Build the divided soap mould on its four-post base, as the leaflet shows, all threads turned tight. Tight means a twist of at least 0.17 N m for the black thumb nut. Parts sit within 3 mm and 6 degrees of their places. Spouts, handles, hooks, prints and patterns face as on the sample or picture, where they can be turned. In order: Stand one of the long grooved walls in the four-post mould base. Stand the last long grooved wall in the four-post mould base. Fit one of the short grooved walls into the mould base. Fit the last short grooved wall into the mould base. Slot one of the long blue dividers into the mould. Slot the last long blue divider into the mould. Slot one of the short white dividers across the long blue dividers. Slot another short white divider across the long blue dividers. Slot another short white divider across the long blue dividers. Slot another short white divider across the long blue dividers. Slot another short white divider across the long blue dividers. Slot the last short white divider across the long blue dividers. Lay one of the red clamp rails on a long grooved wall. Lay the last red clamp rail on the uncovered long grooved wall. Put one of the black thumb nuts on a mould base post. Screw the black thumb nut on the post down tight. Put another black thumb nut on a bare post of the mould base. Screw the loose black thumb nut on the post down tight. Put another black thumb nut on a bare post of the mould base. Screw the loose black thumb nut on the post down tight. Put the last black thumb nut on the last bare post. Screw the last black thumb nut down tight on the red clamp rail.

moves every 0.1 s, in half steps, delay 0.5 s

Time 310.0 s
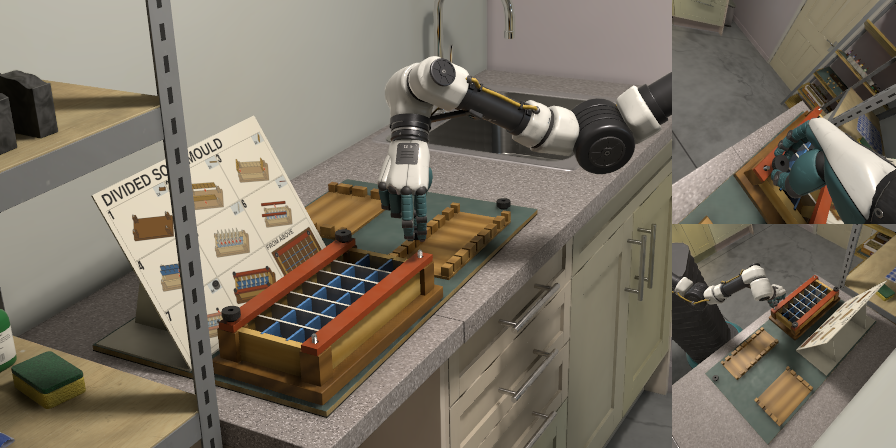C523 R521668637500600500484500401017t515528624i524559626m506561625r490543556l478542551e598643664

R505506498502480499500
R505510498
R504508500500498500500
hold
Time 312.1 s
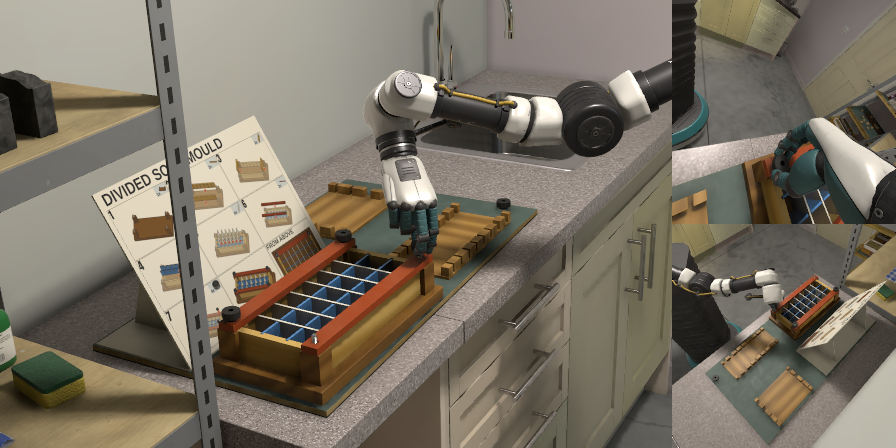C523 R522675638500600500523500403017t515528624i524559626m506562625r490543556l478542551e592633658

R502496499500558500500t500510497i499494498m500496498
R502496499498578501500t501508498i499495498
R501496497498594501500t501507499m500496499
R501496497501604502500i499495499r500500501l500500501
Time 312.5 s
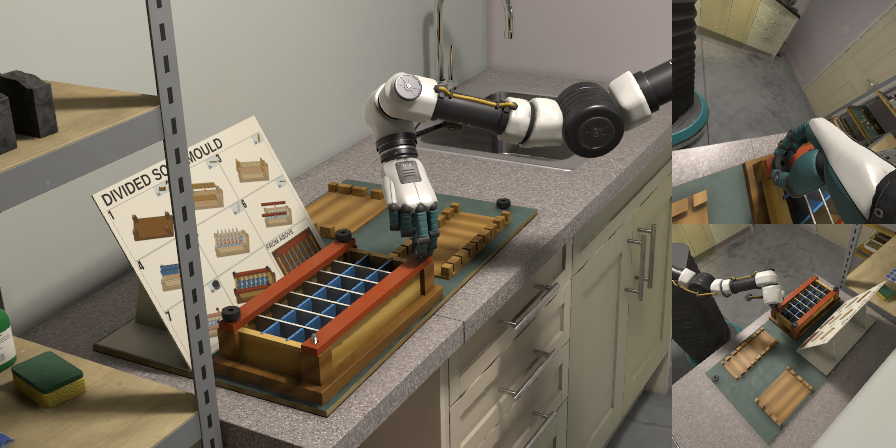C523 R522675638500600500523500403017t515528624i524560626m506562625r490543556l478542551e592633658

R501496497500608500500t502506499i499495499m500496499r500500502l500499501
R501498497498610501500i499495499l501499502
R500498500498610501500r500499502
R500498500500610500500i499496499m500497499
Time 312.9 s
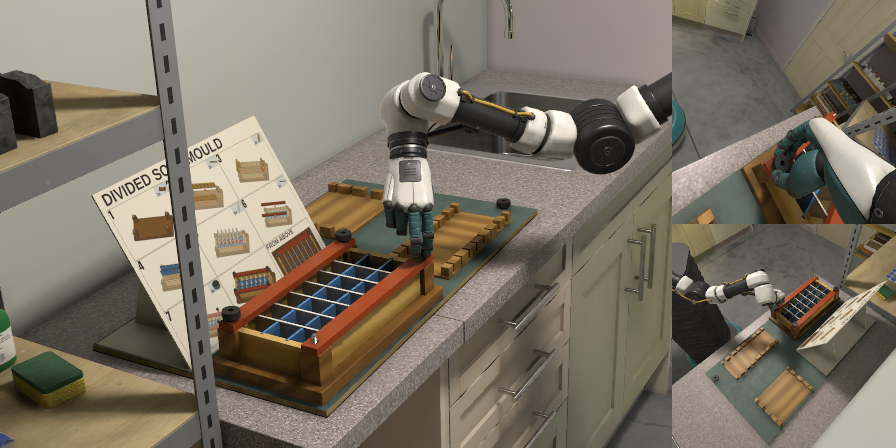C523 R522675638500600501488501401018t514528624i524560626m506563625r490543556l478542551e599644664

R502498499500610500500l500500501
R502498499502612499500t501506499r500500501
R503498501502612499500t502506499
R503498501502610499500
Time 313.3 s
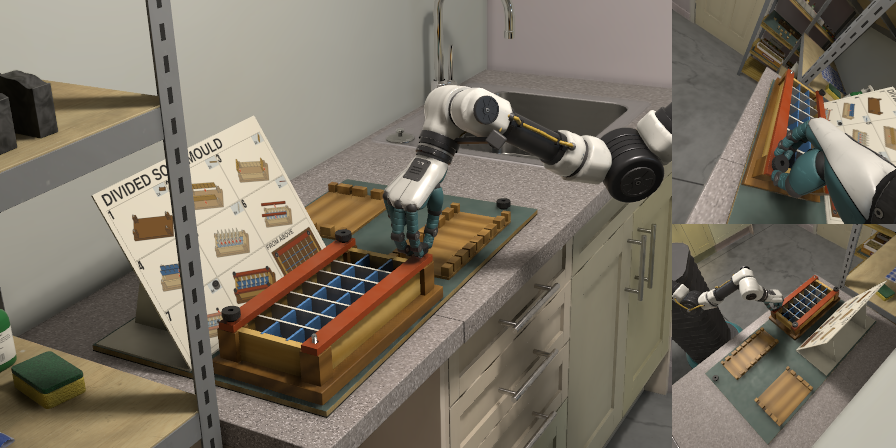C523 R522675637500600500424500435019t514527624i524560626m507563626r490542558l478541552e611657664

R503498501502610499500
R503498501502610499500r500500501
R503498501502610499500
R503496501500610500500
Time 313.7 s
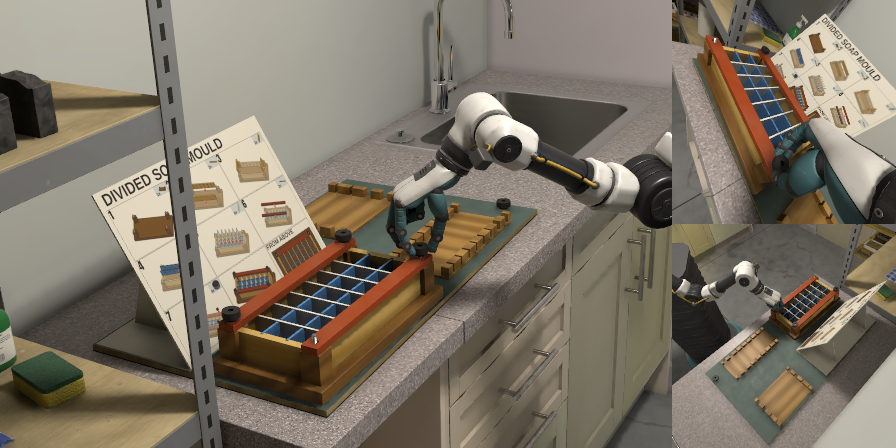C523 R522675638500600499400500507019t514527624i524560626m507563626r490542559l478541554e617662648

R504496500500602500500
R504496500500590500500i499497499l501499501
R504496500500556500500t501503499i500498499m500499499l500500501
R505494498500514500500t500499500i500501500m500501500l500501500
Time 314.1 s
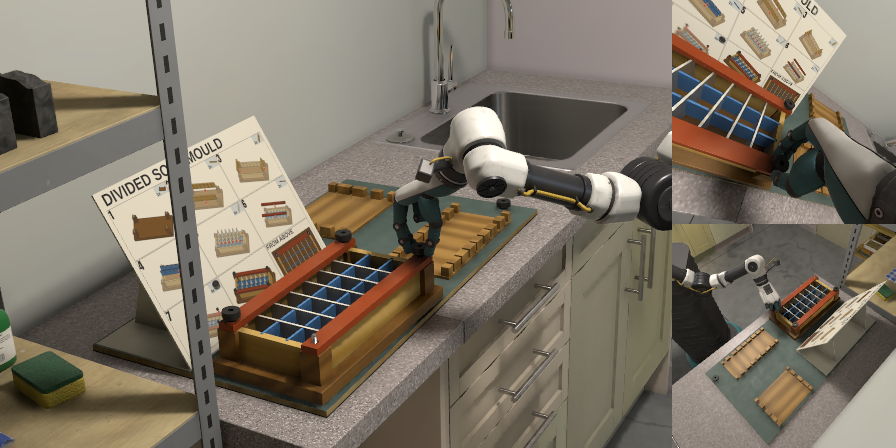C523 R521676638500600500426500568019t514527625i524560626m507563626r490542560l478541554e612656634

R505494498500474500500t500497500i500502500m500502500l500501499
R505494498500448500500t500496500i500504500m500504500
R504496498500422500500t500494500i500511500m500507500r500499501l500499501
R504496498500400500500t500498500i499510499m500505500r500499503l500498503
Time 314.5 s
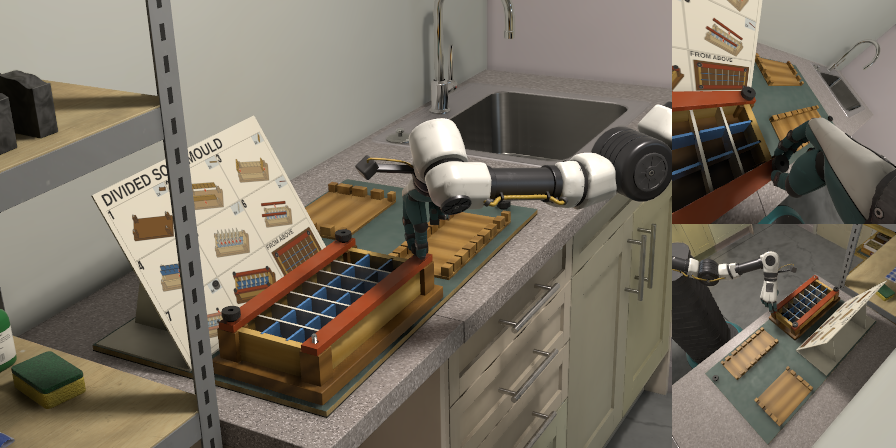C523 R522676638500600500498500600019t514527625i524560626m507562626r490542560l479541554e601639628

R504498498501388502500t501501500i499506500r500498503l500499504
R503496501501382502500i500500499r500499503l501499503
R503496501503382501500i500498500r500500502
R502496499502382499500t500501500r500500502l500500501
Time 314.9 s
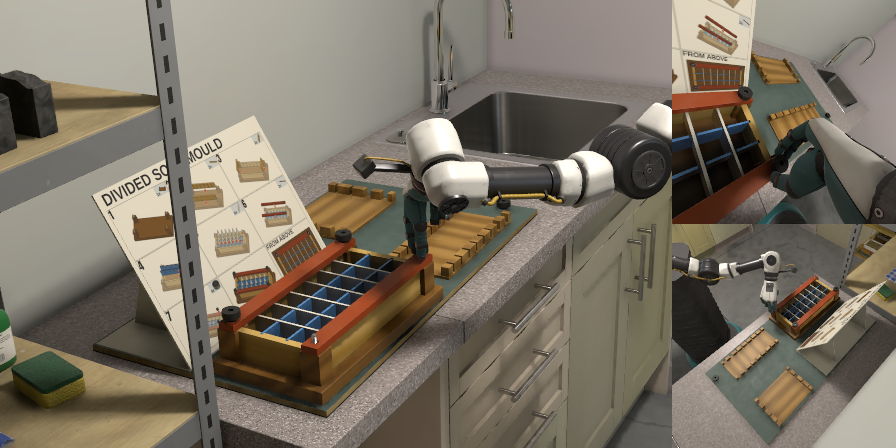C523 R522675638500600500495500600023t514525625i524562626m507564626r490542561l478541554e602642628

R501496497500380500500m499500499l500500501
R501496497500380500500r500500501l500500501
R501496497500380500500
R504496498500380500500
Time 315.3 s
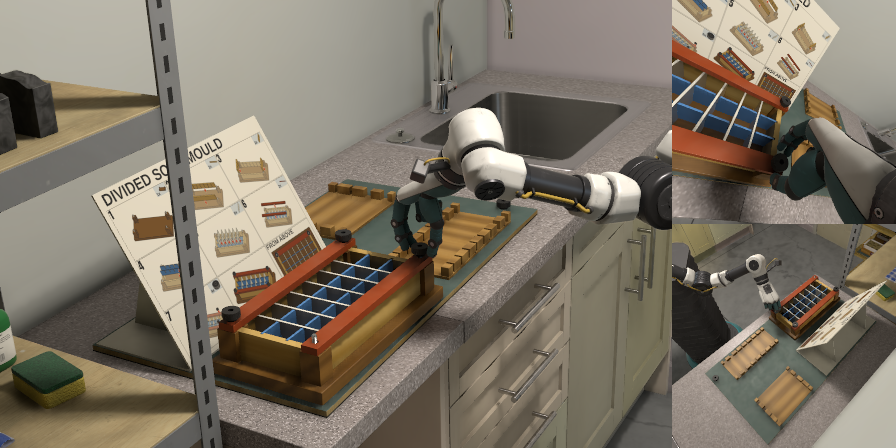C523 R522675638500600500425500566033t515523625i524571626m507570626r490540564l478540558e614657635

R504494498499382498500
R504496498499380498500
R501494497499386498500
R502494499497394499500
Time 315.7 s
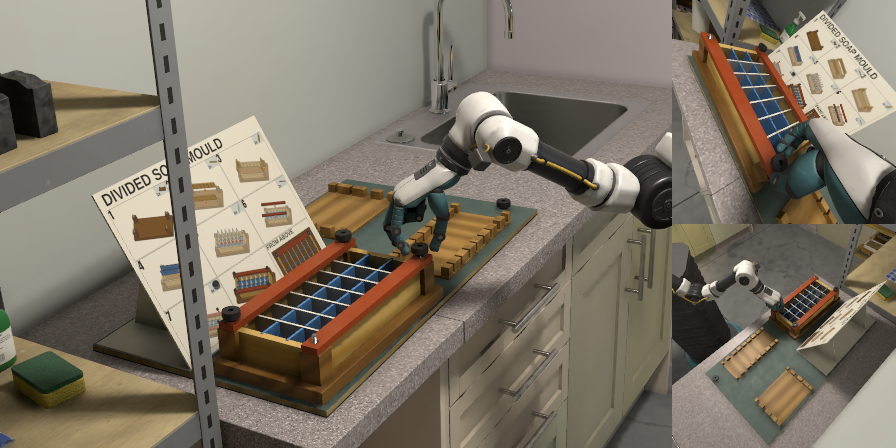C523 R522675638500600501401500489031t515524625i524570626m506570625r490540566l478539559e616662652

R504494498499402498500t500505500i500494500m500496501
R504496498499414498500
R505494498500430500500t500505500i500494500m500495500
R504494500500460500500t500500499i500494500m500494500
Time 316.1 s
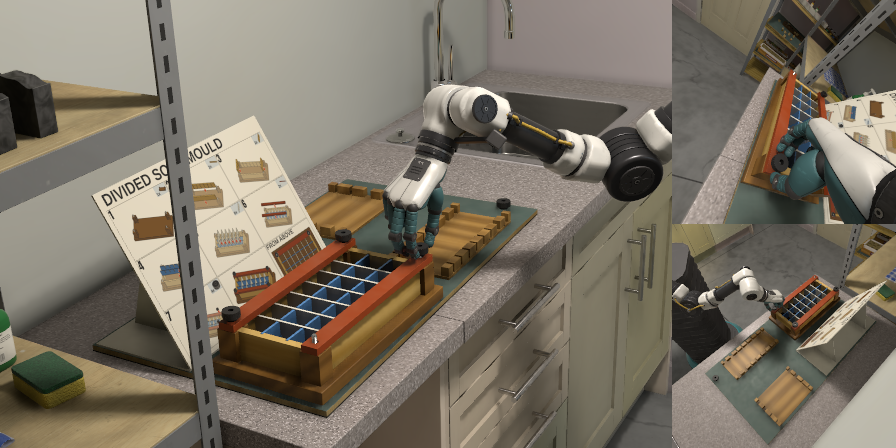C523 R522675638499600502441501419031t515524625i524570626m506570625r490540566l479539559e608654666

R504494498t499500500i500494500m500494500
Ri500499500m500495500
R504496500m500494499
Rt500505499i499495499m500498499
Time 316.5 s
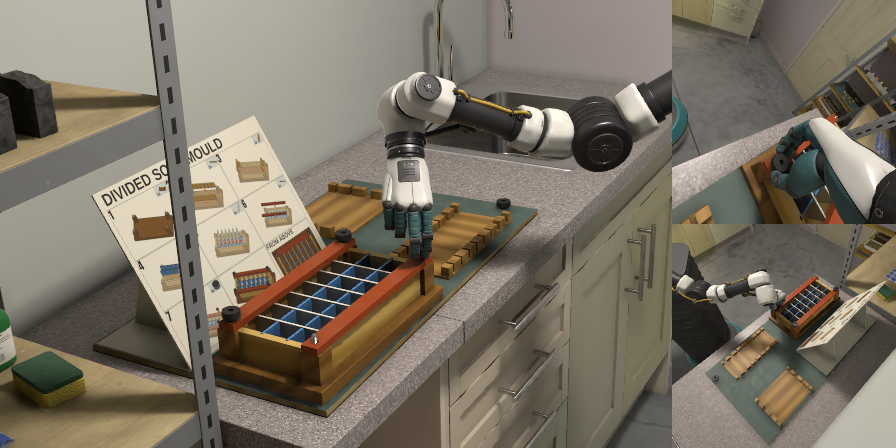C523 R522675638500600501506501400025t515526625i524565626m506567626r490540566l479539559e595639661

Rt500506498i499493498r500501498l500500498
R503498501500522500500r500500497
R503496501500550500500t500505499m500497499l501500497
R503496503501576502500i499495499r500500497l501501498
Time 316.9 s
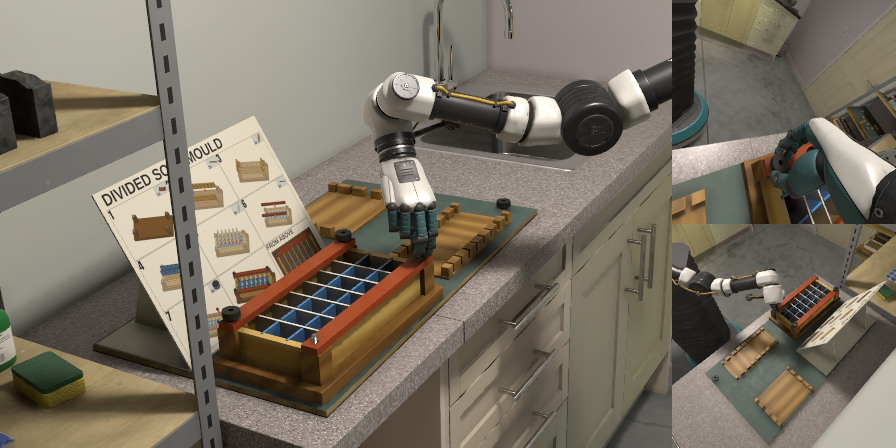C523 R522675638500600500524500403021t515525625i524562626m506561626r490540566l479539559e591632657

R503496501501594502500
R503496501498606501500
R503498501498614501500
R502498499498618501500
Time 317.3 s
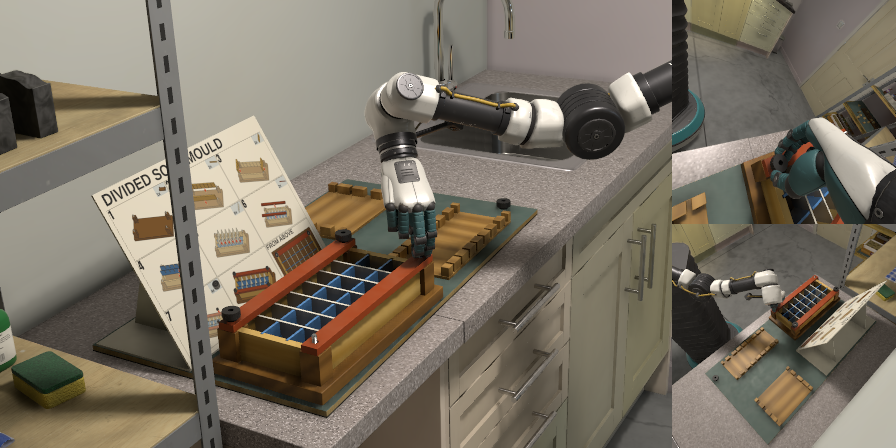C523 R522675638500600500519500402020t515526624i524561626m506561626r490540564l478539558e592634658

R504498498501620502500
R504496498501620502500t502504499m500496498r500501499l500500499
R504496500500622500500
R503496501500620500500
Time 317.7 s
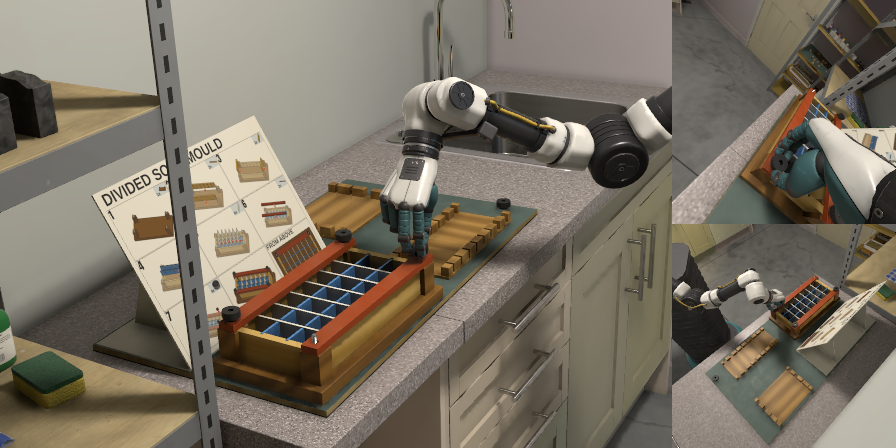C523 R522675638500600500451500413020t514527624i524562626m506562626r490540562l479540556e604650667

R504496500502618499500
R504496498503618501500
R505496498503620501500
R505496498502620499500
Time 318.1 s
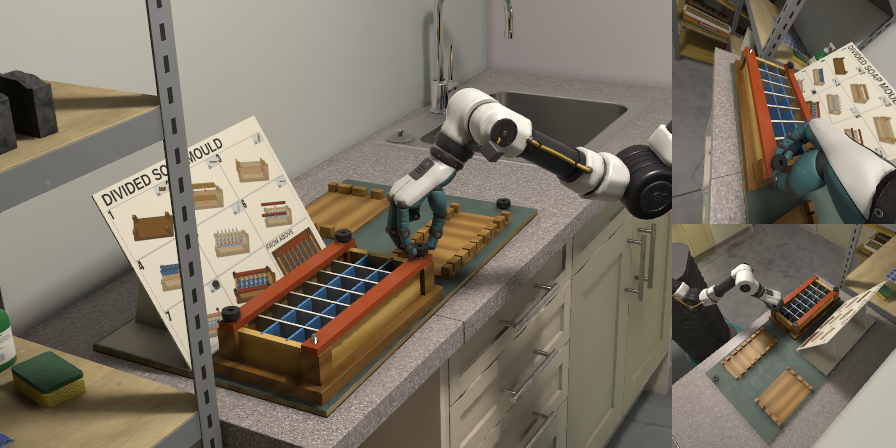C523 R522675638500600500402500478020t515527624i524562626m506561626r490541561l479540555e615661658

R503496497500618500500
R503496497500612500500
R503496497500600500500
R504496498502576499500t502504499i500498499m500499499
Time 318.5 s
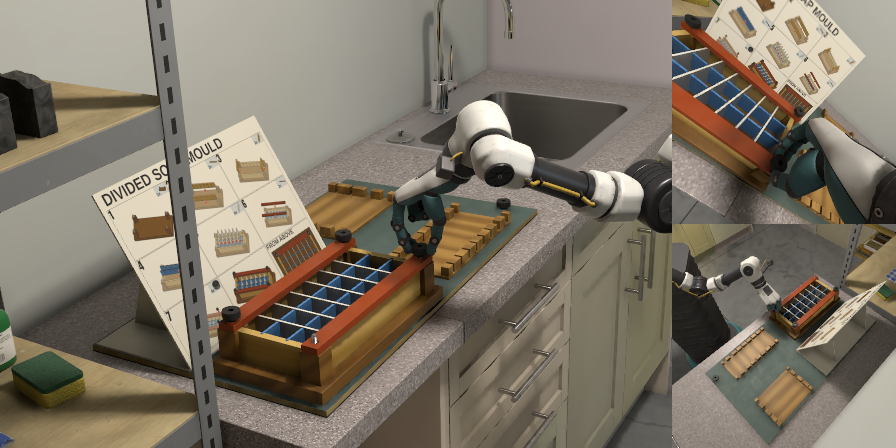C523 R522675638500600500418500557020t515526624i524561626m506561625r490541561l479540555e616660639

R504496498502534499500t501501500i500499500m500499500
R503496497500492500500t500499500i500502500m500501500
R503496497498458501500t500496500i500504500m500503500
R504496498500432500500t501494500i500508500m500509500r500500501l500500501
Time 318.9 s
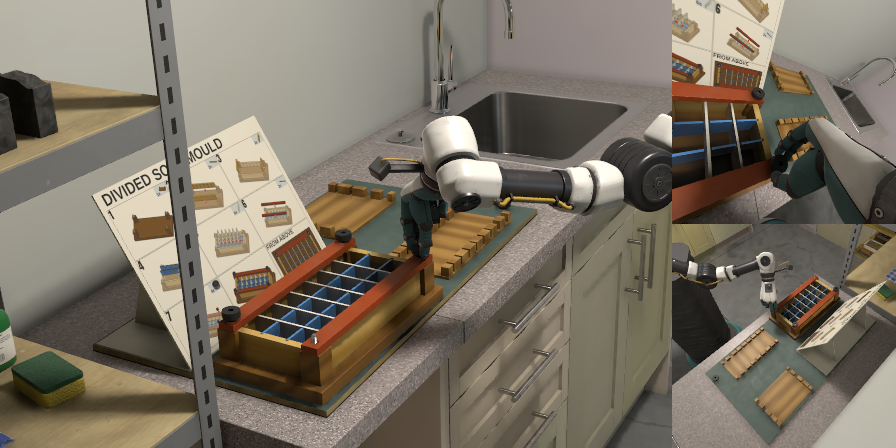C523 R522675639499600500483500599020t515526624i524561626m506561625r490541561l479540555e605647629

R502496499500406500500t501497500i499510499m500509499r500500502l500500502
R502498499500392500500t501501500i500506499m500506500r500499503
R502498499502384499500t500503500i500501499m500501500r500499503l500500502
R502496499502382499500r500499503l500500502
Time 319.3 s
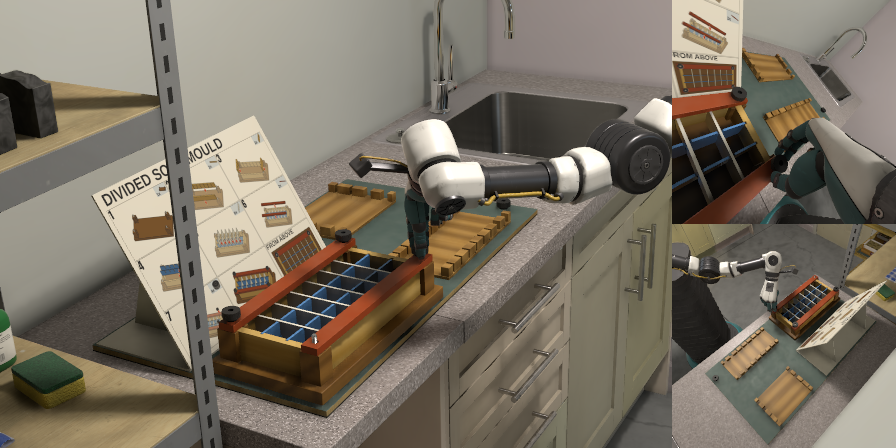C523 R522675638499600501500499600022t514525624i524562626m506562626r490541561l479540555e600638628

R502494499502380499500
R502496499500382500500
R504496498500380500500l500499501
R503496497500382500500
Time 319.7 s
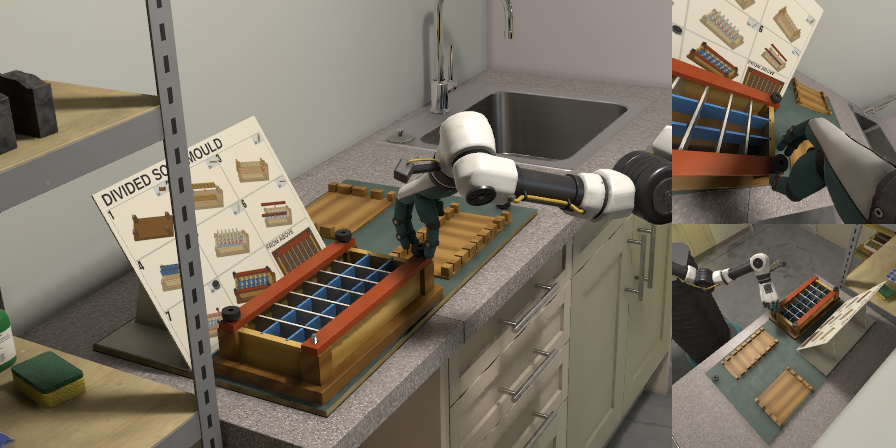C523 R522676638500600500439500579034t515522624i524571625m506571625r491541563l479540557e610653632

R503496497500380500500
R503496497499382498500
R504494498499382498500
R502496499497384499500
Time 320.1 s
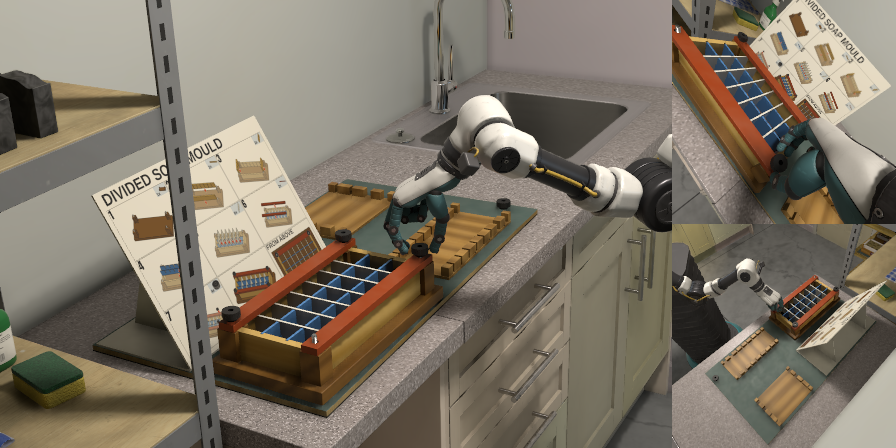C523 R522675638500600501400500508031t515524624i524570625m506570625r491540565l478540558e617662645

R503494501497390499500
R502494499499396498500t500504500i500497500m500496500
R504494498499408498500t500505500i500496500m500495500
R505496498500422500500t500505500i500496500m500495500
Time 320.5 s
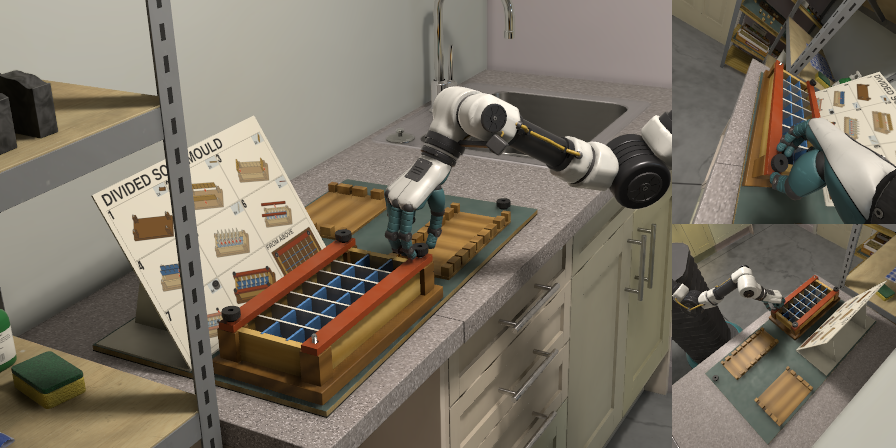C523 R522676638500600502427501432031t515524624i524570625m506570625r491540566l478539559e612658663

R506494499500450500500t500505500i500496500m500495500
R505494498500478500500t500505500i500496500m500495500
Rt499500500i500496500m500495500
Rt500503499i500499500m500499499
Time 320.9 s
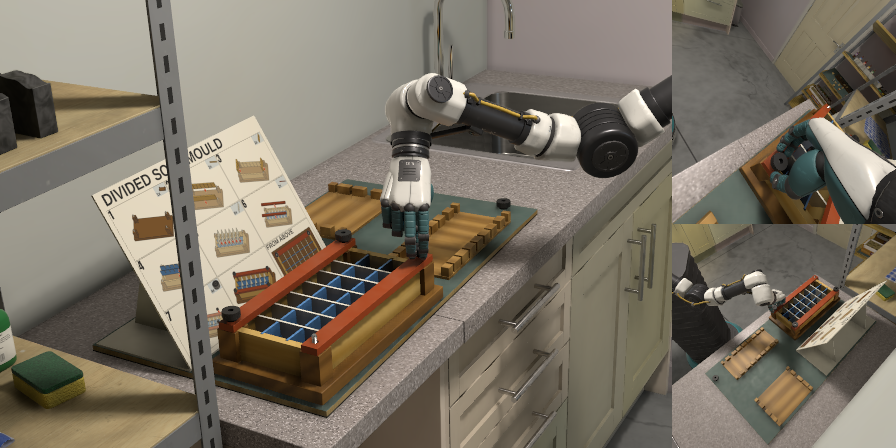C523 R521675638499600501493501400028t515525624i524568625m506568625r491540566l478539559e599644664

Rt500506498i499499499m500498498r499501499l501500499
Rr499500498l501500497
Rt500507498i500498499m500497499r500500497
Rt500506499i500497500r500500497
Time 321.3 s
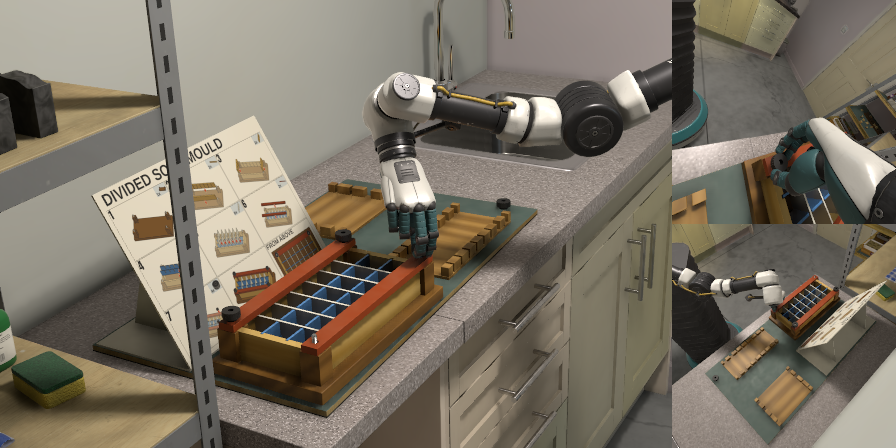C523 R522675638500600500523500403020t515528625i524564625m506563626r491540566l478539559e592633658

R506494499l500501498
Rr500501498
R504496500
hold
hold
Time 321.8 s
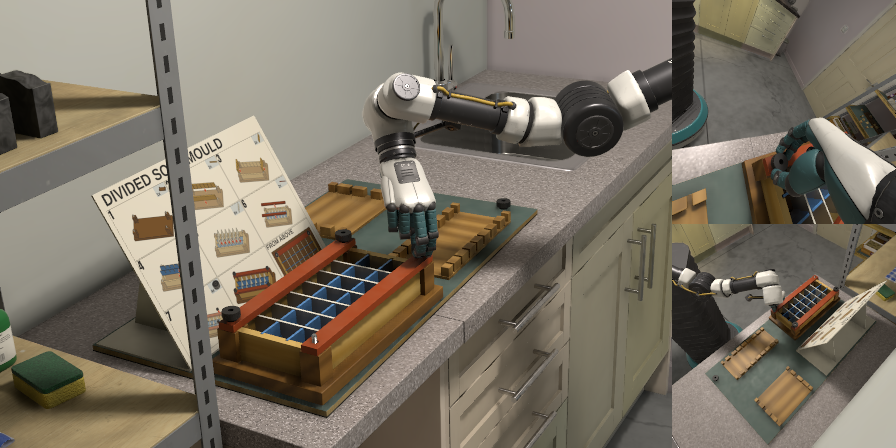C523 R522675638500600500523500403020t515529624i524565625m506563625r490540564l479539557e592633658

R504496500500528500500
R504496500500558500500
R504496500501584502500
R504496500501598502500
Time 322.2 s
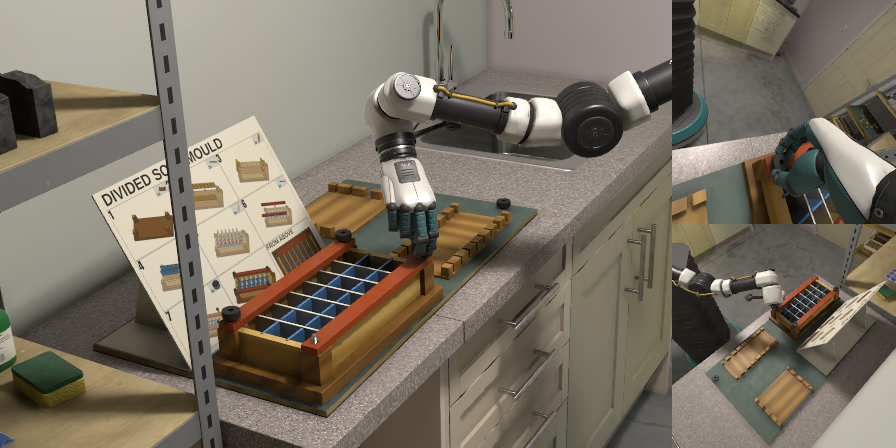C523 R522675638500600500523500403020t515529625i524564626m506563625r490541561l479540555e592633658

R504496498498608501500
R502496499498616501500
R502496499498618501500t503505499m500495499
R502496499501622502500
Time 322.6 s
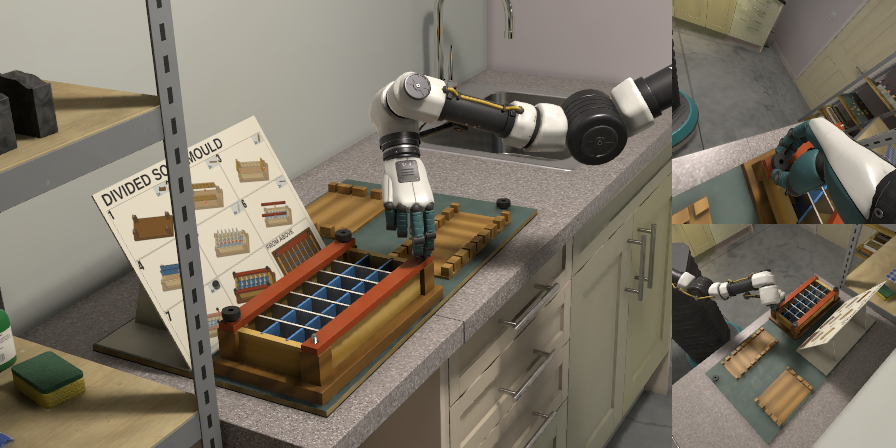C523 R522675638500600500511500401020t515529625i524564626m506563626r490541561l479540555e596639662

R502496499501620502500
R502496499500620500500
R502496499500618500500
R502496499502620499500
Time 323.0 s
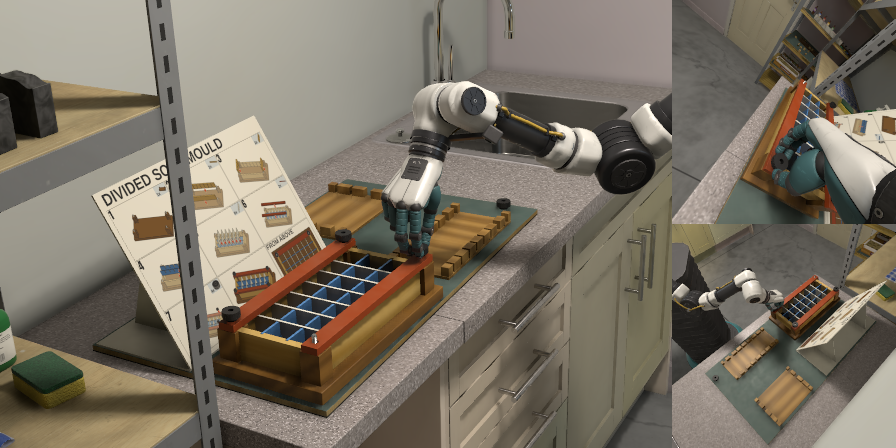C523 R522675638500600500438500422020t514529625i524564626m506564626r490541561l479540555e609655667

R504496498502618499500
R504496498502620499500
R502496499502618499500
R502496499502618499500
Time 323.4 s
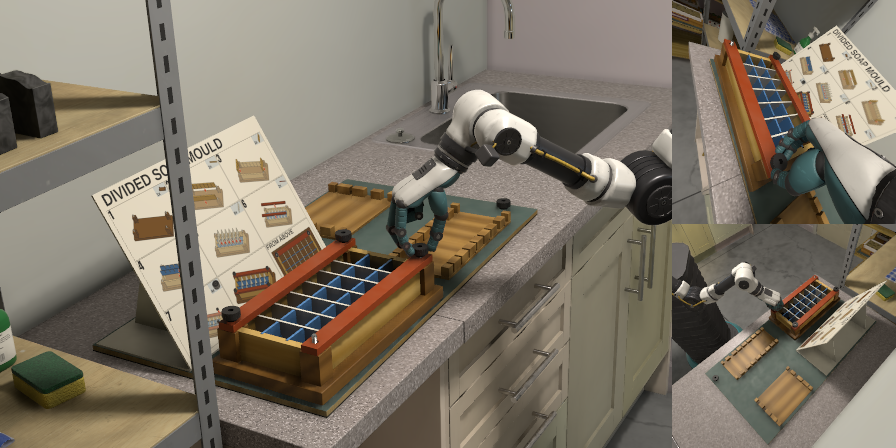C523 R522675638500600500401500484020t516529625i524564626m507563626r490541561l479540555e617662652

R502496499501610502500
R503496501501598502500t500506499m500498499
R504496500500562500500t500503500i500499500m500499500
R503496501500518500500t501500500i500501500m500501500
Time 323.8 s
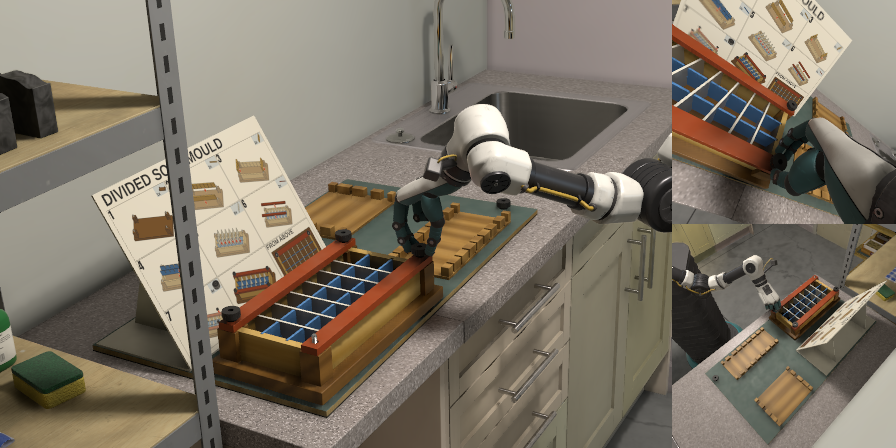C523 R522675638500600499422500562020t516528625i524564626m507562626r490541561l479540555e613657635

R503496501500476500500t501498500i500503500m500502500
R504496500500448500500t501496500i500505500m500504500
R504498498500422500500t501495499i500506500m500508500r500500502l500500501
R501498497500400500500t500497499i500504500l500500502
